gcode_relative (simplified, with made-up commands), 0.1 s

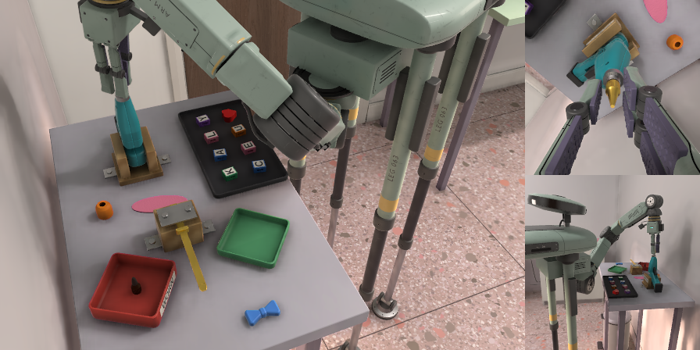R 562 -190 1217, 3 -11 -99, 92 39 -2, 21. Base. Camera 955 467 1696, -55 -47 -69, -66 75 1

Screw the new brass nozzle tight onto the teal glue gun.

G91 G1 X0.1 Y0.0 Z0.6 A0.1 B0.1 C1.8 S27.3
